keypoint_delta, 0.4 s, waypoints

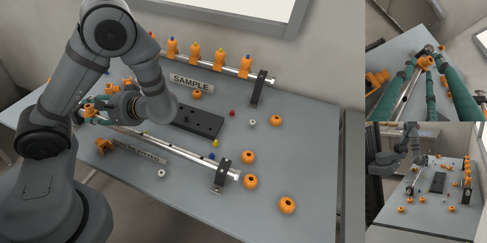R -290 514 558, -82 41 40, -37 -91 18, 54. Base. Camera 600, 0 71 70, 100 -1 0

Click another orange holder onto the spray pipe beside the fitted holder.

R500495500502504499499496501 B500500500
